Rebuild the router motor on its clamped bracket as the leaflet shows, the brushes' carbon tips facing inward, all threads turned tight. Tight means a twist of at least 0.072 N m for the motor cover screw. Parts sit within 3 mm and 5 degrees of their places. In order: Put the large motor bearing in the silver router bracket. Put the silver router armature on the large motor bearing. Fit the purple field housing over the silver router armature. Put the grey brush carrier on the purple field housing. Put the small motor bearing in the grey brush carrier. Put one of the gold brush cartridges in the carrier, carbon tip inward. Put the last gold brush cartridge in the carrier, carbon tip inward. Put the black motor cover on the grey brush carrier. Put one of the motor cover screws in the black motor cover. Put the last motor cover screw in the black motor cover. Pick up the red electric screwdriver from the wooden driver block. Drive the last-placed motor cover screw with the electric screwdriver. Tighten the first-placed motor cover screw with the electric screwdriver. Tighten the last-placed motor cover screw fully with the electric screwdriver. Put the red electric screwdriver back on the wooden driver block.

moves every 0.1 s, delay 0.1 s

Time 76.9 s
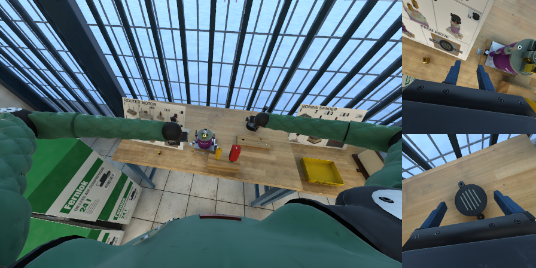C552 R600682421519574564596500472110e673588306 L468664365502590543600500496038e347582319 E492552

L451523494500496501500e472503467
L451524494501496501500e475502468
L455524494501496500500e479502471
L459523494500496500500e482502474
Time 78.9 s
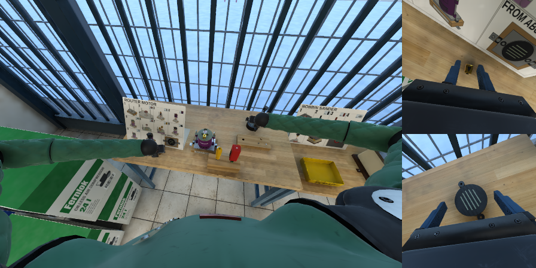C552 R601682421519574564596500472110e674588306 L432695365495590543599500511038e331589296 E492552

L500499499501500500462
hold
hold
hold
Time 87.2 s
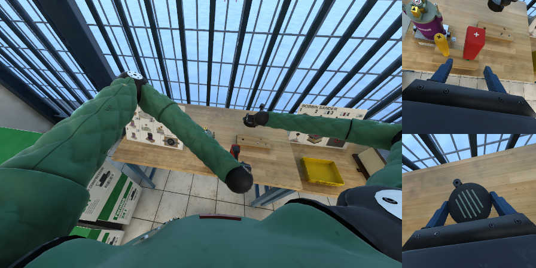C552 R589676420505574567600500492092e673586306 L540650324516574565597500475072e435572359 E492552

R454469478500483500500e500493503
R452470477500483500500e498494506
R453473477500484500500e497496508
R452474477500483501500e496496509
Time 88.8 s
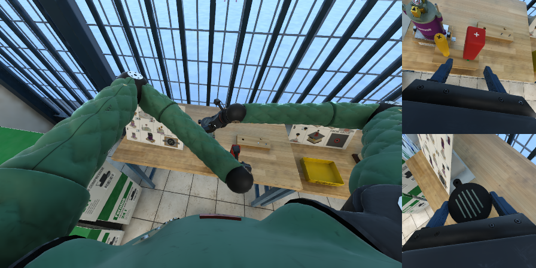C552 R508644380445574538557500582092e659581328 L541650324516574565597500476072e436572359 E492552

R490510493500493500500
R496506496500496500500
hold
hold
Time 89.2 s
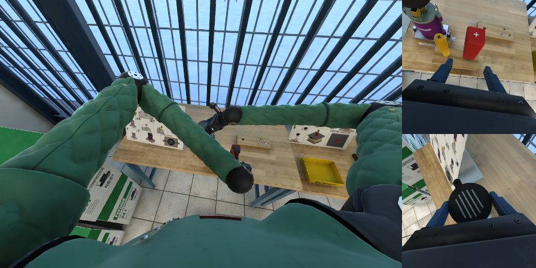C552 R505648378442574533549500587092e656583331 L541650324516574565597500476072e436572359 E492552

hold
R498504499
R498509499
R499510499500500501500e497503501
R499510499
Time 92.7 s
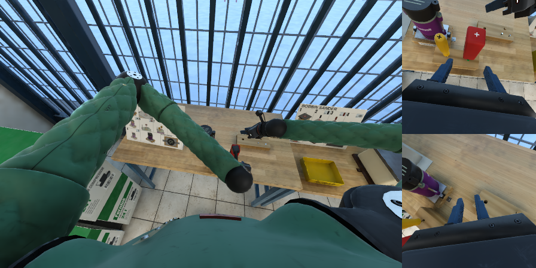C552 R567657377465575555585501553026e686567287 L540650324516574565597500475072e435572360 E492552

R549524499500511499500
R545526499500511499500
R529519498500508500500
R512510498500504500500
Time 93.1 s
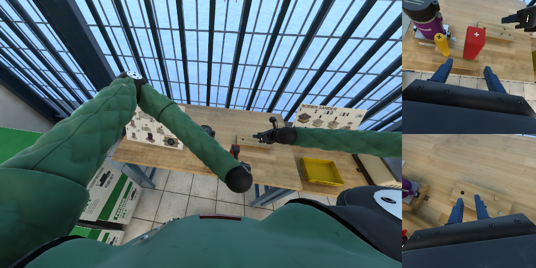C552 R588668377475576560592500538026e689563278 L540650325516574565597500475072e435572360 E492552

R504504499
R503504499500501499500
R503504498500502500500
R503504498500502500500
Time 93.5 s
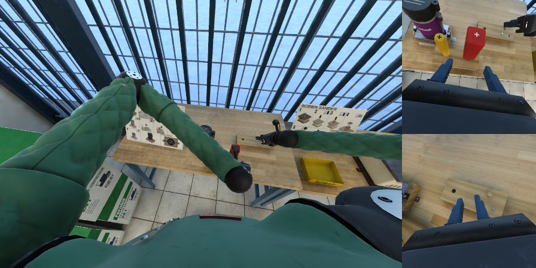C552 R593672377478576561594500534026e689564277 L540650325516574565597500476072e435572360 E492552

R504503499
R504504499500501500500e499507500
R503504499500502500500e499510499
R503505498e499511498
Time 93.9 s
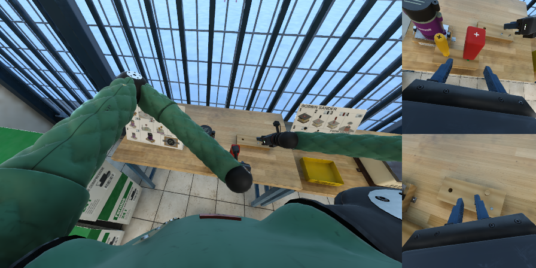C552 R594674377479576561595500532026e689564276 L540650325516574565597500475072e435572360 E492552

R503503499500501500500e499511497
R504504499500502500500e499511497
R503505499e499515495
R501506499500501499500e499516496
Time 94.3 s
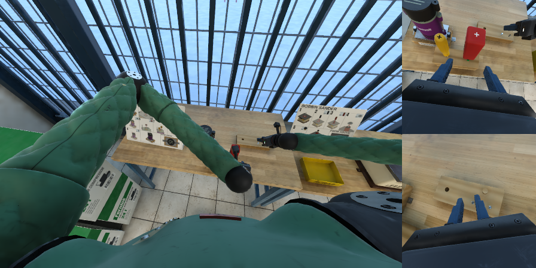C552 R596677377480577561595501530026e689568274 L540650325516574565597500475072e435572360 E492552

R501507498500501499500e498517496
R502506499500502500500e499516494
R501504498e499512496
R500501498
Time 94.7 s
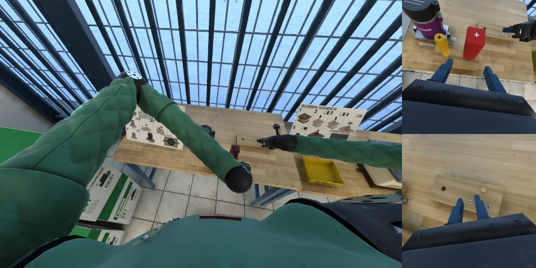C552 R597680377482577561596500528026e689573272 L540650325516574565597500475072e435572360 E492552

hold
hold
R498506502
R497513504e495524500
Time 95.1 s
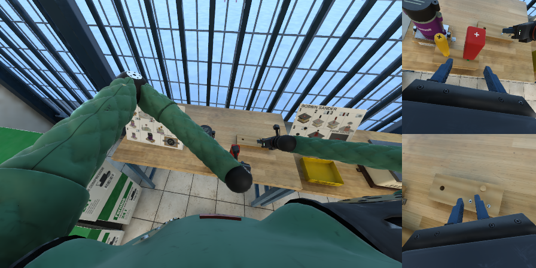C552 R597681377482577561596500528026e689574271 L540650325516574565597500475072e435572360 E492552

R497514504e495526498
R498513503
R499506502
hold
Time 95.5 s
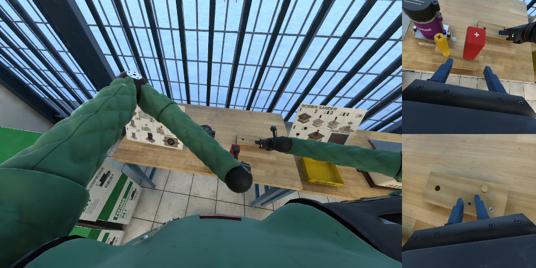C552 R597688379482577561596500528026e687582271 L540650325516574565597500475072e435572360 E492552

R499498498
R499498498501500499474
hold
R499499499500500500500
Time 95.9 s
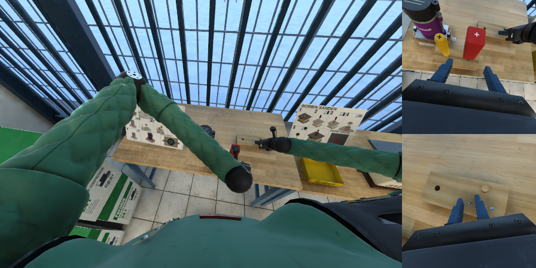C552 R597687379483576562596499528023e687583271 L540650325516574565597500475072e435572360 E492552

hold
hold
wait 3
R500490499
R498480498
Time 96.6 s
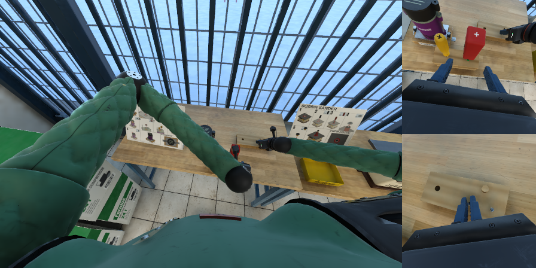C552 R597687379482577562596500528008e687583271 L540650325516574565597500475072e435572360 E492552

R493471498500498500500
R485466498500496500500
R473463498500494500500
R461465498500494500500
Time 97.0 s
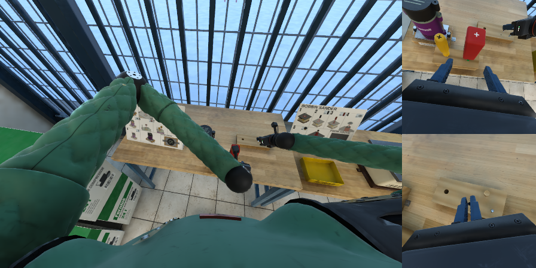C552 R594677379481577561595500530008e688576271 L540650325516574565597500476072e435572360 E492552

R455468498500493500500
R452470498500493500500
R451472497500493500500
R450475497500493500500e486530520
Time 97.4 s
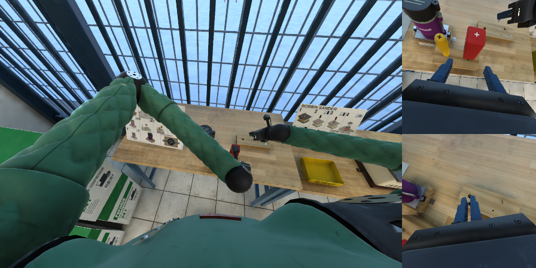C552 R576663379475577559592500540008e686582275 L540650325516574565597500476072e435572360 E492552

R449476497500493500500e483532523
R449477497501493500500e480533525
R448480496501493500500
R448481497500493500500
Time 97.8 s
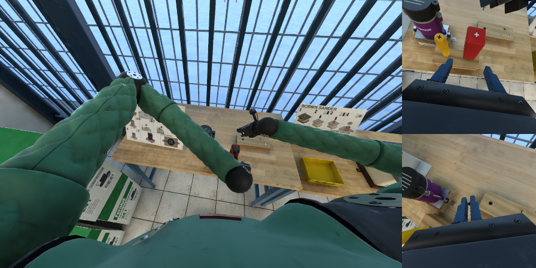C552 R554653378469577556587500549008e679596285 L540650325516574565597500476072e435572360 E492552

R447482497500493500500
R448485497500493500500
R451490497500493500500e468528530
R458496497500493500500e473521525
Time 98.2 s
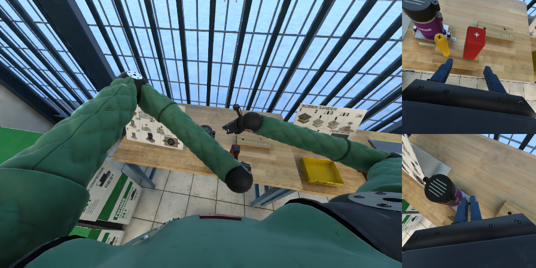C552 R532646377463577553581499558008e666612297 L540650324516574565597500476072e435572359 E492552

R471502497500494501500
R484506498500496501500
R493505498
hold
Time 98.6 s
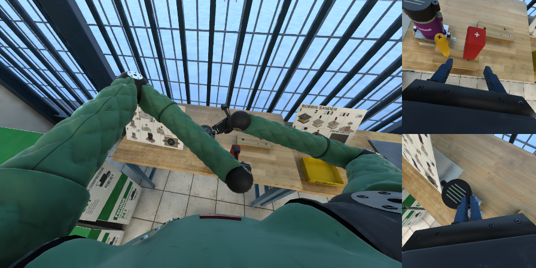C552 R519647376458576549576500565008e658619304 L541650324516574565597500476072e436572359 E492552

hold
hold
R499502499500500499500
R499506499
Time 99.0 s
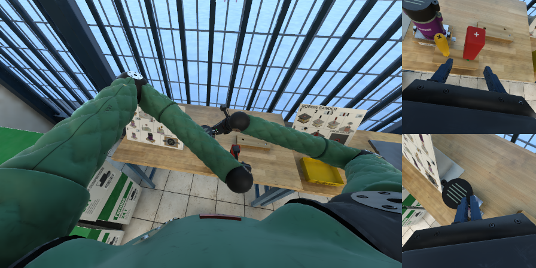C552 R519648376458576549576500565008e657620304 L541650324516574565597500476072e436572359 E492552

R499507499
R499507499
R499506499
R499505499
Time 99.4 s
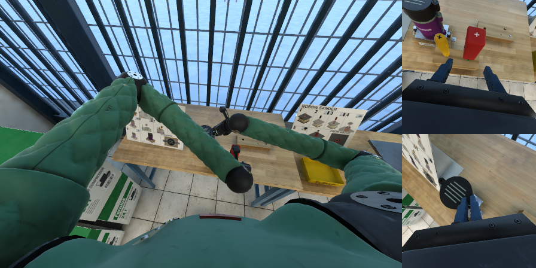C552 R519651376459577549576500565008e657621303 L541650324516574565597500475072e436572359 E492552

hold
R499500499
hold
hold
R499499499500500500515
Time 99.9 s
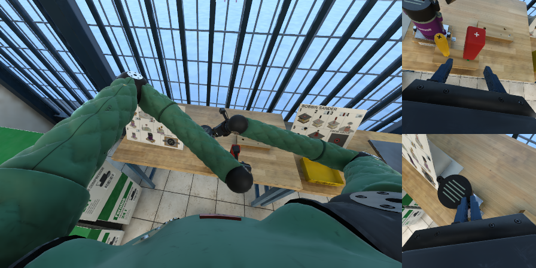C552 R519653376459577549576500565008e657622303 L541650324516574565597500475072e436572359 E492552

hold
hold
hold
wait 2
R501490496
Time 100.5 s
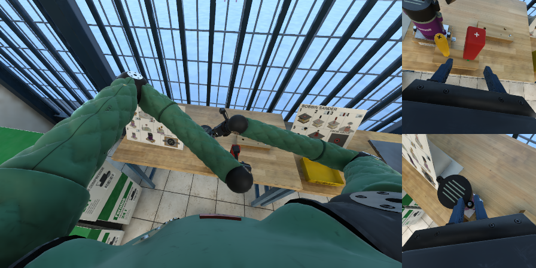C552 R519653376459577549576500565023e657622303 L541650324516574565597500476072e436572359 E492552

R504482494
R512478495501501500500
R522479498501503500500
R535487499500504500500e528469485
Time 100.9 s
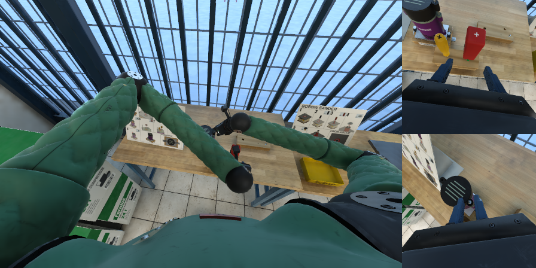C552 R521647375459577549576499565023e660618302 L541650324516574565597500475072e436572359 E492552

R544497498500504500503e535461476
R550505498500504500500
R551510498500503500500
R551513499500503500500
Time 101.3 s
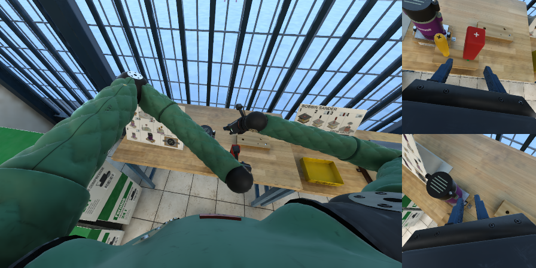C552 R540646375462577552580500560026e674603292 L541650324516574565597500475072e436572359 E492552

R550514499500504500500
R551517499500504500500
R550518498500503500500
R550519498500503499500
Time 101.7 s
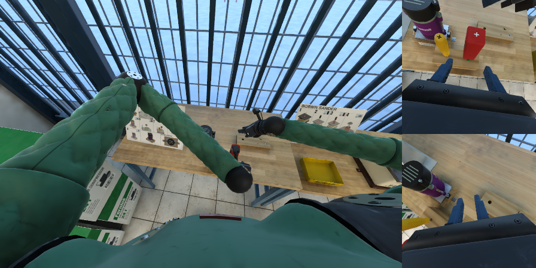C552 R562652375464576554583500555026e685584279 L540650325516574565597500475072e435572360 E492552

R549520498500504499500
R550522499500504500500
R548523498500504500500
R548525498500504500500
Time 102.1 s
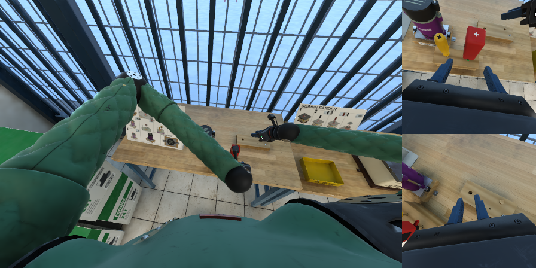C552 R581661375467577555586500552026e690567272 L540650325516574565597500475072e435572360 E492552

R546526498500503500500
R540526498500503499500
R532524498500503499500
R521520498500503500500
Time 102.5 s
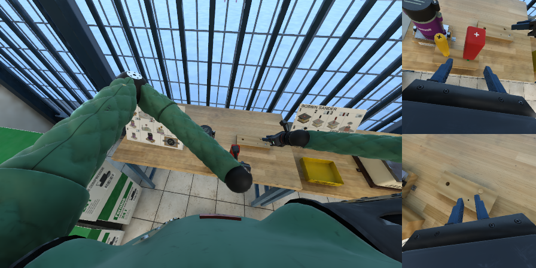C552 R603673375470577557588500547026e691559269 L540650325516574565597500475072e435572360 E492552

R511514498
R504507497
R501501498
R499499498
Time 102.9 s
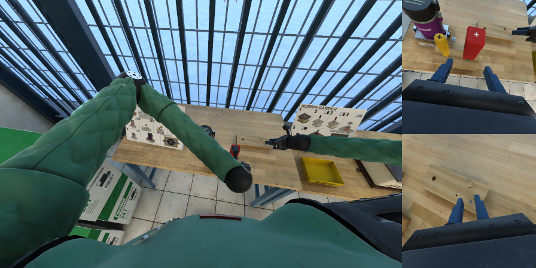C552 R609681375471577557589500545026e691560268 L540650325516574565597500475072e434572360 E492552

hold
R499500498
R498506500
R497513502500501500500
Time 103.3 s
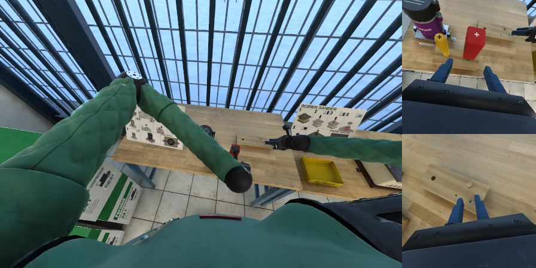C552 R610681375471577557589500545026e691561269 L540650325516574565597500476072e435572360 E492552

R496514503
R497512503
R498507501
hold
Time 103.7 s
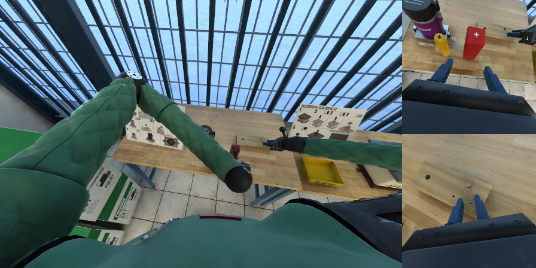C552 R608688377472577558590500544026e690568269 L540650325516574565597500475072e435572360 E492552

hold
R499498498501500499474
R500498498
R500498498500500500500
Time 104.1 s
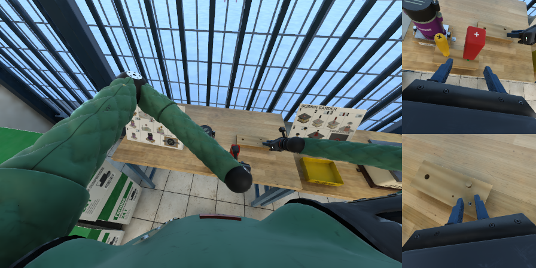C552 R608688377472577558590499544026e690569269 L540650325516574565597500475072e435572360 E492552

hold
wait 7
R499498497
hold
hold
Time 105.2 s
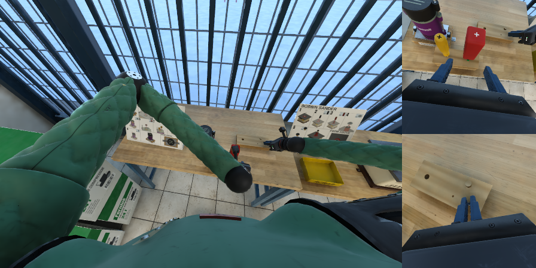C552 R608688377472577558590500544008e690569269 L540650325516574565597500475072e435572360 E492552

hold
R499489498
R498480498
R490473498500497500500
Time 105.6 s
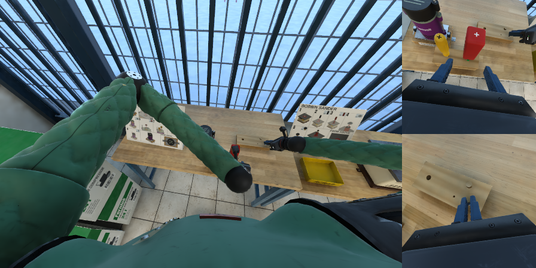C552 R608685377472577558590500544008e690568269 L540650325516574565597500475072e434572360 E492552

R479470499500495500500
R465469500500494500500
R456471500500493500500
R451473500500492500500e495521511
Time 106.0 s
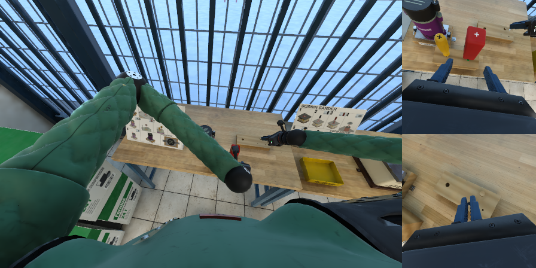C552 R598673377468577556586500550008e691564270 L540650325516574565597500476072e435572360 E492552

R448474500500492500500e493525515
R447474500500493500500
R447476499500493500500
R448477500500493500500
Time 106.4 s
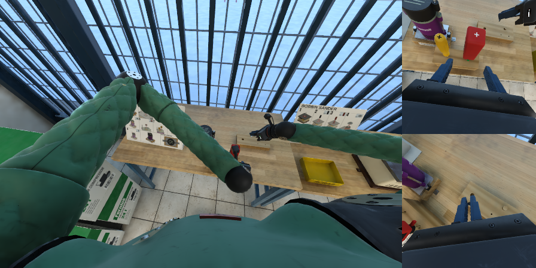C552 R576662378462577552580500559008e688573275 L540650325516574565597500476072e435572360 E492552

R446477501500493501500
R445478501500493501500
R446480501501494500500
R447481500501494500500e474536532
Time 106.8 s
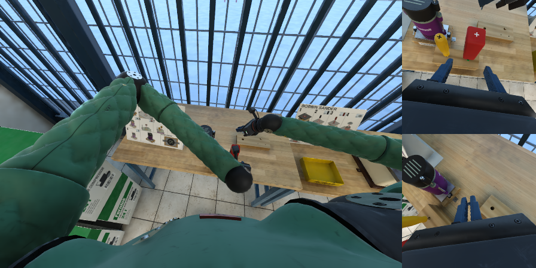C552 R553653379457577547574500568008e682589284 L540650325516574565597500476072e435572360 E492552

R445480500500493500500
R445482501500493500500
R445484500500493500500
R445485500500493500500
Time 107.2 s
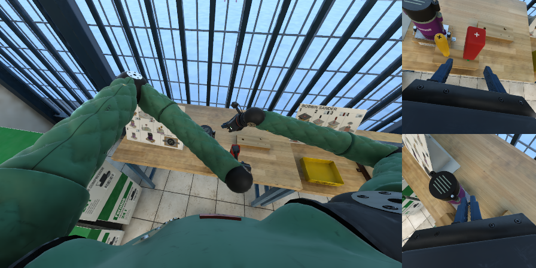C552 R533647379453577543567500574008e670604298 L540650324516574565597500476072e435572359 E492552

R444487500500493500500e459527539
R444490500500492500500e458524538
R444494500501492500500e456523535
R451502500501493500500
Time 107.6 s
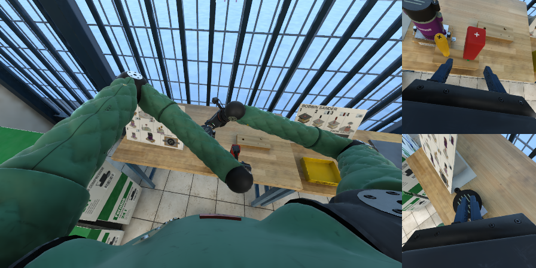C552 R509642380448577538559500581008e653617314 L541650324516574565597500476072e436572359 E492552

R461509499500493500500
R475512499500495500500
R488512498500497500500
R496508498
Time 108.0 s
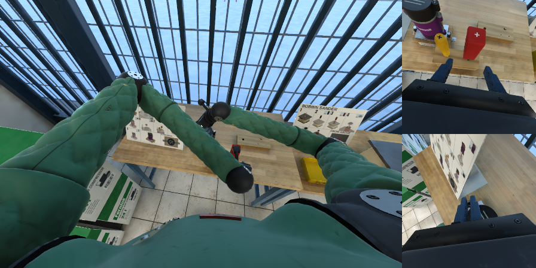C552 R492646380445577533550499586008e640625322 L541650324516574565597500476072e437572359 E492552

hold
R499499499
hold
hold
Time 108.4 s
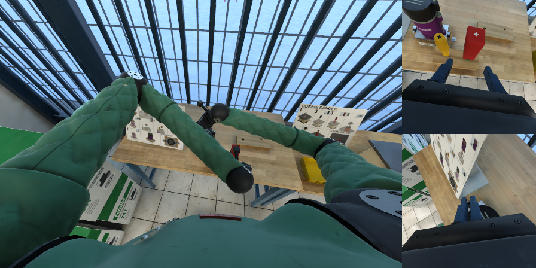C552 R491648380445577532550500587008e638626322 L541650324516574565597500476072e436572359 E492552

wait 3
R499499499
hold
hold
R499498499
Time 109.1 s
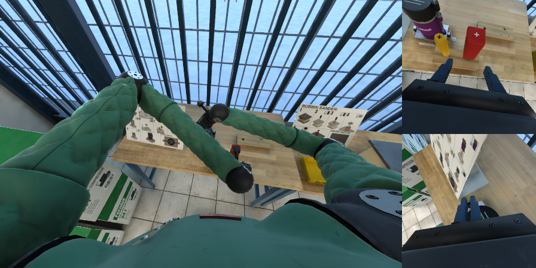C552 R491648380445577532550500587008e638626322 L541650324516574565597500475072e436572359 E492552

R499500499
R500504499
R500507498
R499507498
R499506499
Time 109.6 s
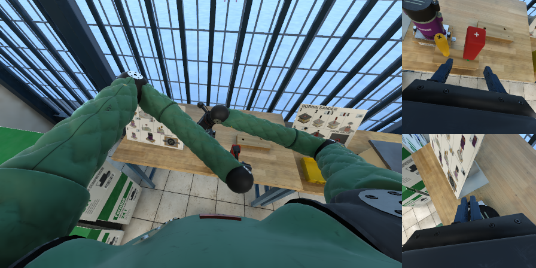C552 R492650380445577532550500587008e639626321 L541650324516574565597500475072e436572359 E492552

R499506499
R499504499
hold
hold
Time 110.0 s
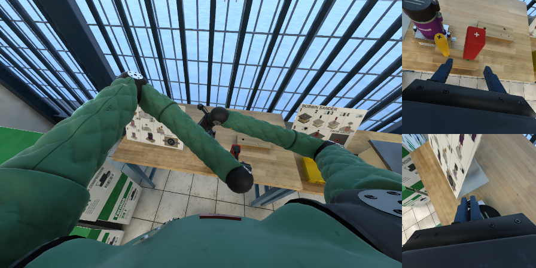C552 R491653380445577532550500587008e639627320 L541650324516574565597500475072e436572359 E492552

hold
R499499498500500500515
hold
hold
hold
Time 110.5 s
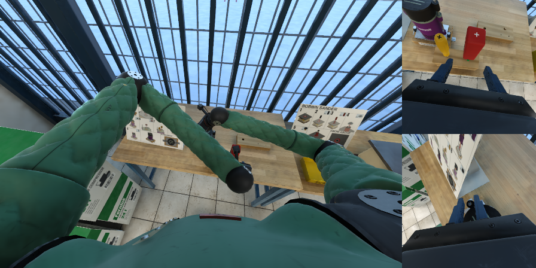C552 R491653380444577532550500587023e639627320 L541650324516574565597500476072e436572359 E492552

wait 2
R502491498
R506483497
R515477497500504500500
R525474498501508501500 L500499500500499500500
